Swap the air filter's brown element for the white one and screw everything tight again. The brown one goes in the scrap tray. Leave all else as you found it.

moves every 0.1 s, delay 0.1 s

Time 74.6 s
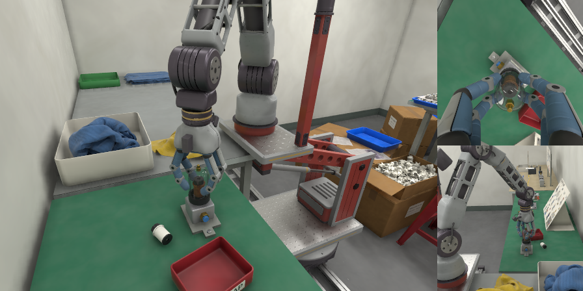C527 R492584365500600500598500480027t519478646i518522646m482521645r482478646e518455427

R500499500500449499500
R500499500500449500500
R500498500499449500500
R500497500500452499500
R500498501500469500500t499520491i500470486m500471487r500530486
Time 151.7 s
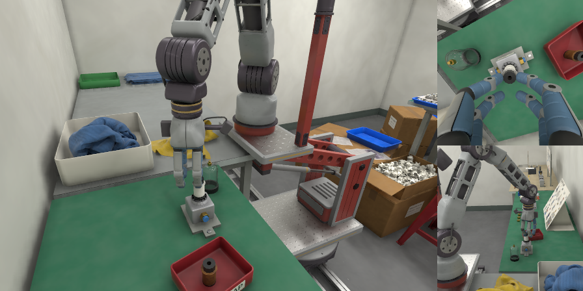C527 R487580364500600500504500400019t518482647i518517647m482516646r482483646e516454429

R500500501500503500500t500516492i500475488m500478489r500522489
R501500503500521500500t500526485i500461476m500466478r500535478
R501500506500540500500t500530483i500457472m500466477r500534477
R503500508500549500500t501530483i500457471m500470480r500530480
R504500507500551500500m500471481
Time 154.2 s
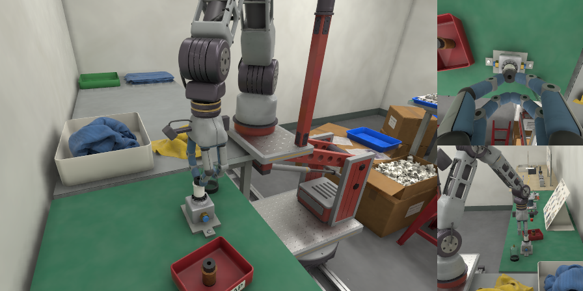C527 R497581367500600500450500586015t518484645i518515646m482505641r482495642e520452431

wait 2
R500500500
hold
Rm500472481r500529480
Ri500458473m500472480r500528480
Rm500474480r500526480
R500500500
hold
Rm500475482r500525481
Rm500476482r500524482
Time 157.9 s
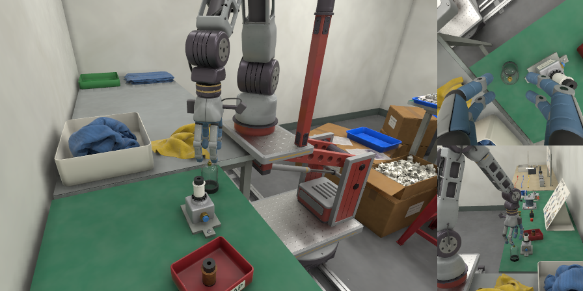C527 R497578393500600500488500401055t519464647i518535646m482536646r482464646e524445450

R500528500500479500500t500505499i500494500m500494500r500506500
R500533500500476500500t500502500i500499500m500499500r500501500
R500528500500479501500t500503500i500496500m500496500r500504500
R500518500500487501500t500499500i500502500m500501500r500499500
Rt500499500
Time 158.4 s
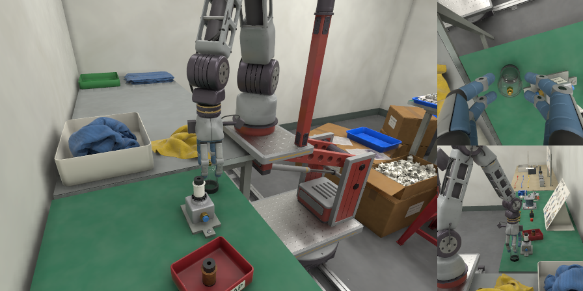C527 R497592393500600500522500402049t519468646i518532646m482533646r482468646e519449439

Ri500502500
hold
R500501500t500501500i500499500m500499500r500501500
R500508500t500503500i500495500m500495500r500505500
R500514500t500501500i500499500m500499500r500501500
R500514500t500504500i500496500m500497500r500503500
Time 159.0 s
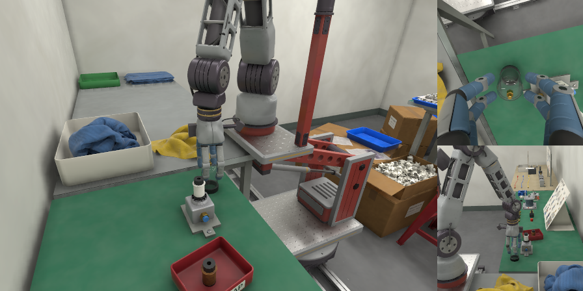C527 R497593393500600500523500403050t519467646i518533646m482533646r482468646e519450438

R500510500t500506500i500494500m500495500r500505500
R500506500t500509500i500491500m500491500r500509500
Rt500508500
Rt500511497i500484496m500484496r500516496
Rt500521492i500470488m500471488r500529488
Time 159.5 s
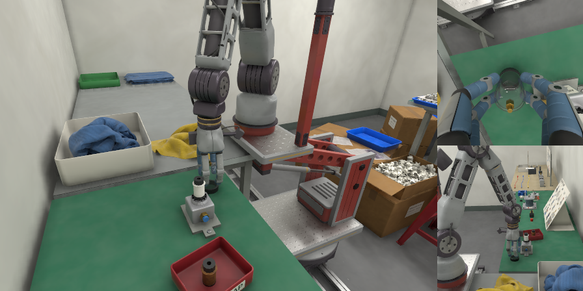C527 R497598393500600500522500403033t519476647i518525647m482524646r482476646e517452434

Rt500527487i500461479m500462480r500538480
Ri500463480m500465482r500536481
Rt499522490i500467484m500470486r500532485
Rt499518493i500472488m500474489r500528488
R500497500
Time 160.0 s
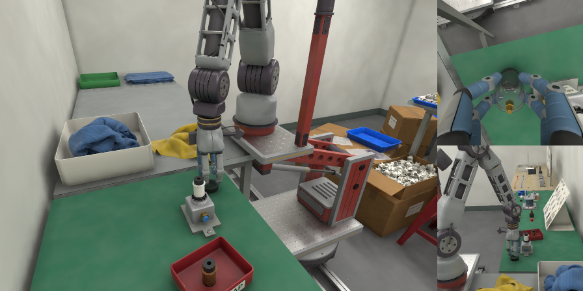C527 R497598393500600500522500403026t520479645i518522645m482520645r482479645e517452434

R500480500
R500461500
R500443500
R499436499500498499500t499520491i500470486m500472487r500530486
R499445494500489499500t499523489i500466483m500468484r500534483
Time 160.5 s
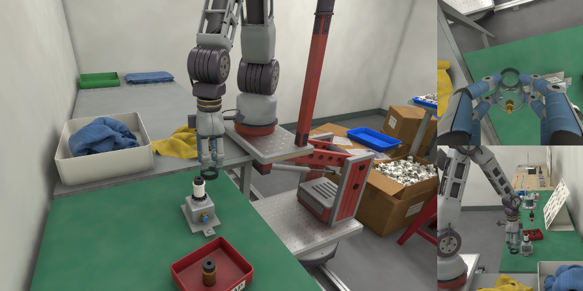C527 R497580393500600500523500403027t520479645i518522645m482521645r482479645e525444452

R498464488501478500500t499526488i500462480m500465482r500537481
R497481484501465500500t499527487i500461478m500463480r500539479
R497492482500455500500
R496499480500450500500
R496500479500449500500
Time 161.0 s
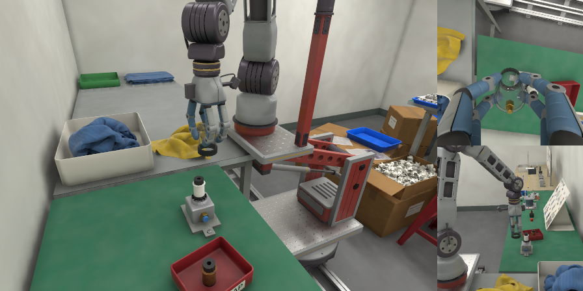C527 R496565386500600500572500430026t520480645i518522645m482520645r482479645e526444452

R496500478500449500500
R496500478500449500500
R496500478500449500500
R496500478500449500500t498526488i501461479m501464481r501538480
R496501479500449500500
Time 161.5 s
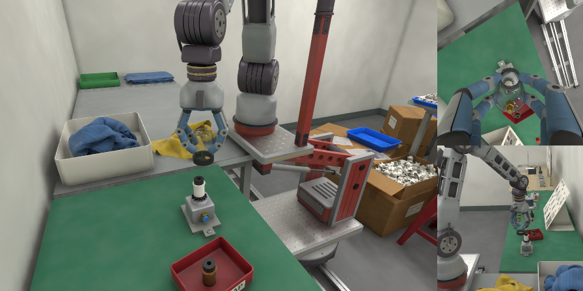C527 R494565374500600500599500516026t520480645i518522645m482520645r482479645e523447443

R497501481500450499500
R497503482500456499500
R497505484499465500500
R498507490499480500500
R500506497
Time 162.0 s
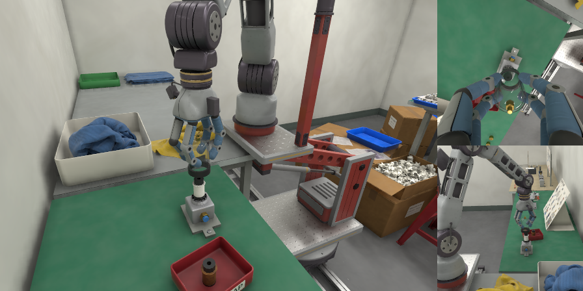C527 R492567365500600500559500581026t519479645i518522645m482521645r482479645e521450436

R500504500t499523490i501465482m501467484r501534483
Rt499517493i501472488m501475489r501526488
R500500500500500500500i501472488m501475489r501526488
Ri501472488m501475489r501527488
R500502500t499519493i501471488m501474489r501528488
R500515500i501471487m501473488r501528487
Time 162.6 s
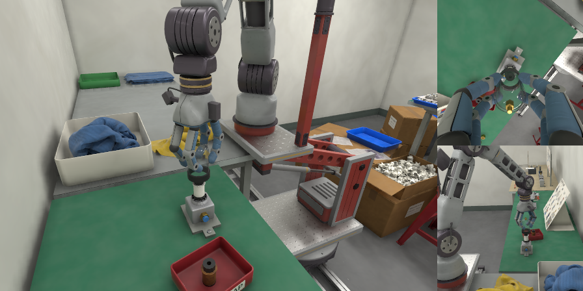C527 R492569365500600500557500582027t519479645i518522645m482521645r482479645e521450435

R499530500i501471486m501473488r501528487
R499534500i501471487m501474489r501528488
R500528501i501471487m501474489r501528488
R501519501t498522490i501468484m501470486r501532485
R500512500t498518492i502472487m502475489r502527488
